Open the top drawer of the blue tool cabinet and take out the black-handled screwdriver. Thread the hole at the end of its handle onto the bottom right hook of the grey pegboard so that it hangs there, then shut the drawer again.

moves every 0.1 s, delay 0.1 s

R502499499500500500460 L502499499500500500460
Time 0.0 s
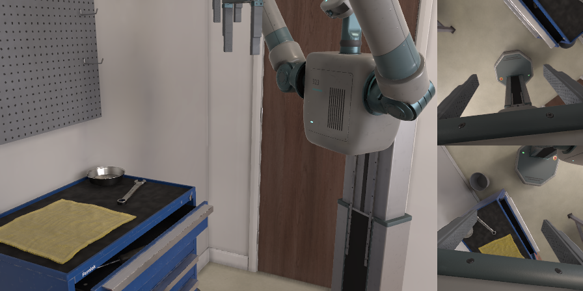C515 R509499632500600500546500411128e539463705 L516520551500600500454500589128e572469489

R500503501498501500460 L499507500502499502460
R497510504496503501460 L495519500505499504460
R493521508492506501460 L489535500509498508472
R489531511489508501464 L484549500513497511500e502529462
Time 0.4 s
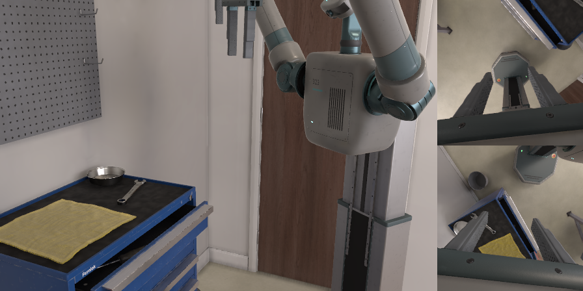C515 R508501633500600497545498411071e539464706 L515523551498600503453496588060e571471487

R487539511487509500500 L480559499516496513500e504537455
R486545510485509499500 L479564499517496514500e505543452
R487548507485509498500 L479565498518496514500e505549452
R488550504484508496500 L480564498518497515500
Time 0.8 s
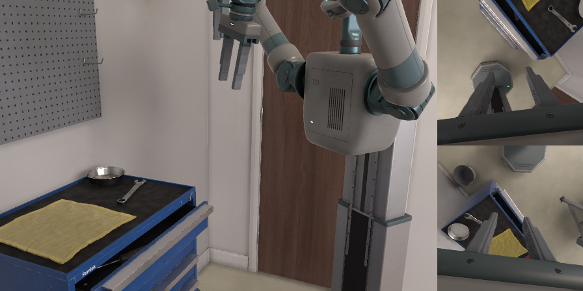C515 R503515637499598482535483408050e535478719 L507544551483596520451474583060e572482473

R491551500485507495500 L480563498519497515500
R492552496485506493500 L480562498519498515500
R493552493486504492500 L479562498519498515500e506565462
R494551491487503491500 L479562497519499515500e506566468
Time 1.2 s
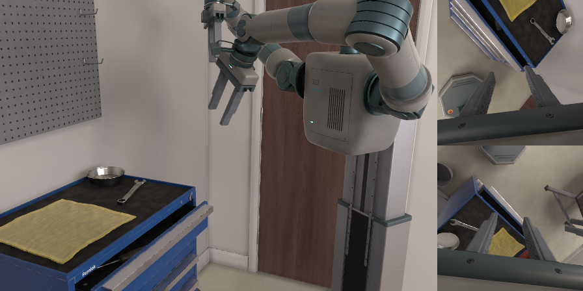C515 R499533637503593464526464410050e528500732 L500566551466585540455448573060e574501458

R494551489487501490500 L479562498519499514500
R495550488488500489500 L480562498518499513500
R494550486488498488500 L481562498517499512500
R493549486488496488500 L480562497516499512500
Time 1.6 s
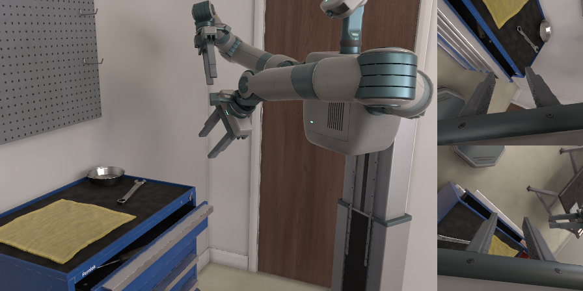C515 R496551633513585450519448417050e519526737 L492587550453568556464427559060e576524448

R492548484487495489500 L481563496515499511500
R491546481486494490500 L482563497514498510500e505574498
R491544477484494493500 L483563497513498510500
R491542473483495496500 L483563497513498509500
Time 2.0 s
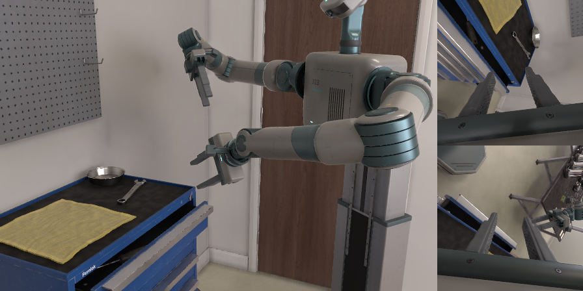C515 R492569626529572437516431429050e515551736 L484611550445549567474413542060e578556444

R492540469483497498500 L484564496512498509500
R493538465485499500500 L483563496512497508500
R496536464489500500500 L484564496512497508500
R499535463493500500500 L484564495512497508500
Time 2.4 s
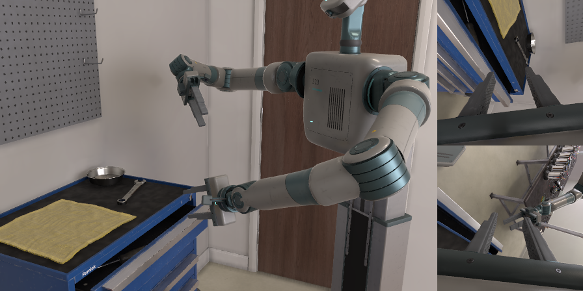C515 R489583615533558426517419444050e514562734 L478634549439533572482406528060e573569449

R500534462 L484563495512496509500
R501534461500499499500 L484562496512495509500
R500534461504498499500 L484557497514494510500
R499535461508497498500 L483550498515493511500
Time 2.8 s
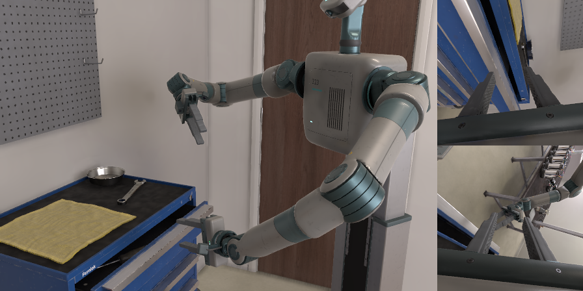C515 R488594604534556425516418446050e509574727 L473653547434518573490402515060e568582457

R497535463510497498500 L480536502513493509500
R496535465511497499500 L476519507509494507500
R496530470510498500500 L472505511
R497523477509498501500 L472499513
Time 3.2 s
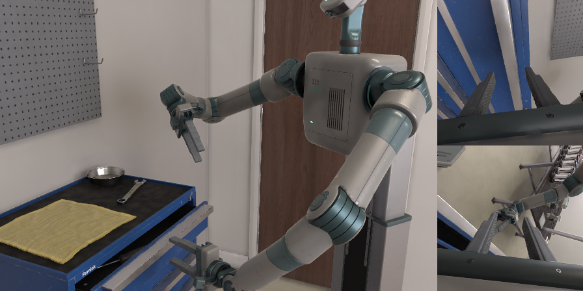C515 R486608590539564434517425437050e496591707 L464665549429500570500400500060e564603474

R499514485506499501500 L478498510
hold
hold
L500498500
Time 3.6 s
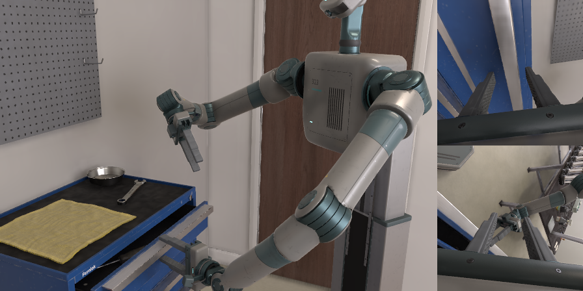C515 R486611586539568438518428433050e493593702 L458665552428500569500400500060e561604478

L501498500
hold
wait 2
L503498500
hold
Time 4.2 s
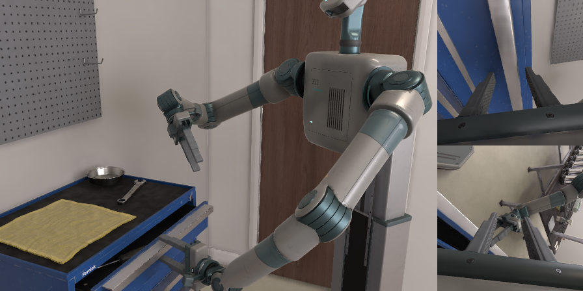C515 R486611586539568438518428433050e493593702 L458665552428500569500400500060e560604478

hold
R502499499
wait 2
L501497499500500500486
R502500498501500500500 L501496499500500500460
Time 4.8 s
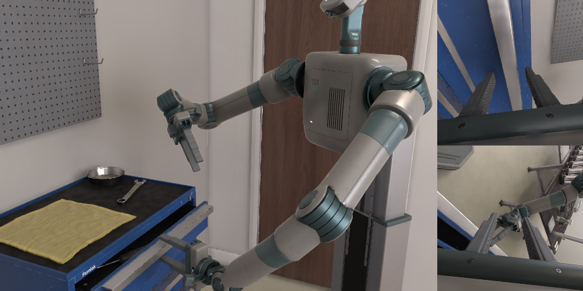C515 R486611586539568438518428433050e493593702 L459665552428500569500400500060e561604478

R501507491504499501500 L501496499500500500460
R499516482508497503500 L503499499500500500475
R496528470513495505500 L509499496
R493537462517494507500 L518499492
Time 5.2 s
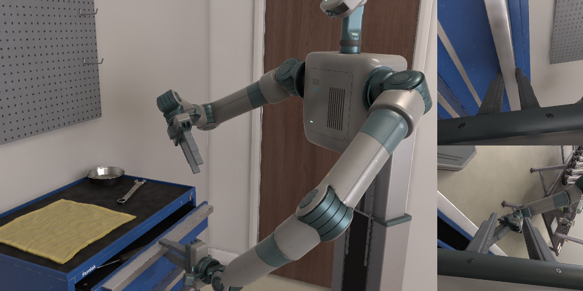C515 R485615583539572442520432429050e489595693 L459664552428500569500400500024e561603477

R493542459520494508500 L530499487
R492542459521494509500 L539499482
R493540462522494510500 L548499478
R493538464522493510500 L553499476
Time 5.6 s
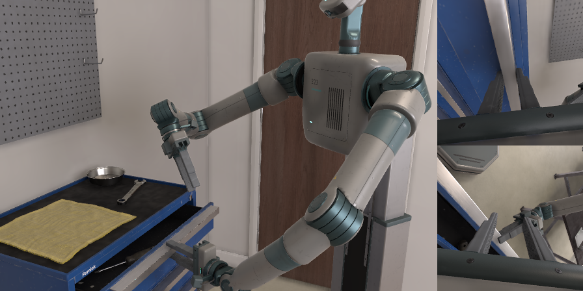C515 R482627571537584460529449419050e482597675 L466664548428500569500400500024e567603471

R493535467521493510500 L555499475e535492469
R493534469521493510500e488487427 L554500475e534491472
R493532470521493510500e490480429 L550499477e531491476
R493531472521493510500e491473429 L543499480
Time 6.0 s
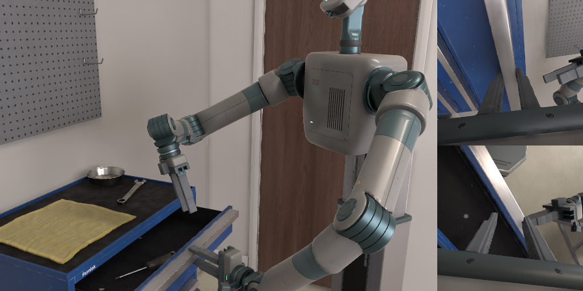C515 R479640559530594486541474412050e477596650 L483664540428500569500400500024e579601460

R493529473520492510500e497475429 L534499484
R493527475518492509500e501475431 L525499488
R494522479515493508500e505479440 L515499493
R495516485511495506500e506483453
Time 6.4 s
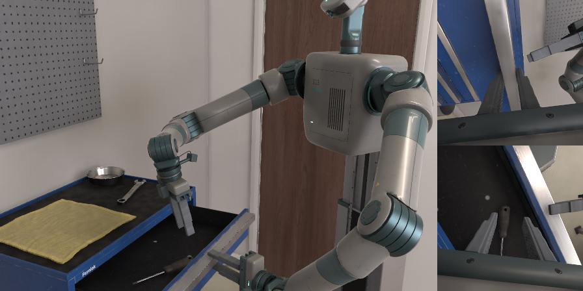C515 R477651549520597512550500413050e474587626 L496664534428500569500400500024e589599454

R498509492506497504500
R499503497
R500500500500500501500
hold
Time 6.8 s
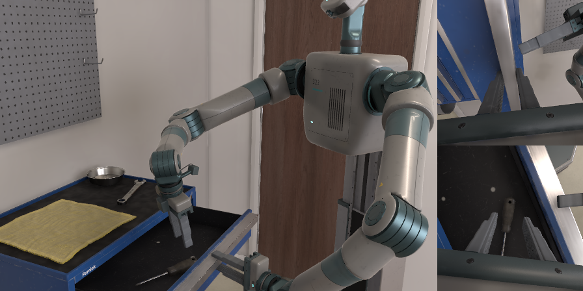C515 R476656545515596523554512417050e476583614 L498664533428500569500400500024e590598453

R501499501
R501501501
R501509503
R501521505
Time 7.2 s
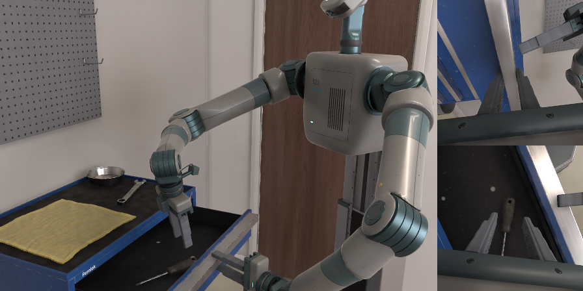C515 R475656545514596523553512416050e476583614 L498664533428500569500400500024e590598453

R501535508
R501546510
R500547510
R500544509
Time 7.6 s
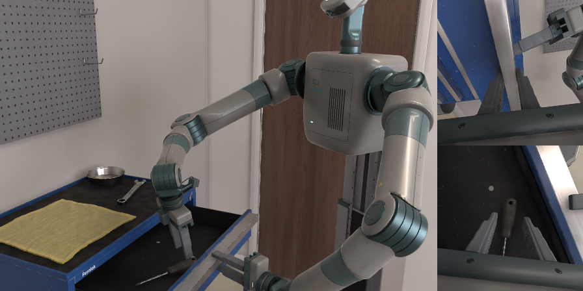C515 R476668547515596523553512416050e477588615 L498664533428500569500400500024e590598453

R499535507
R500527506
R500515504
hold
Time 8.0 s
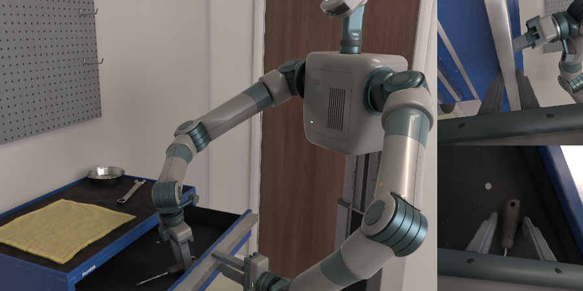C515 R475680550515596523553512416050e480594615 L498664533428500569500400500024e590598453

R500501501
hold
R501499501500500501460
R501499501500500501460
R501499501500500500460
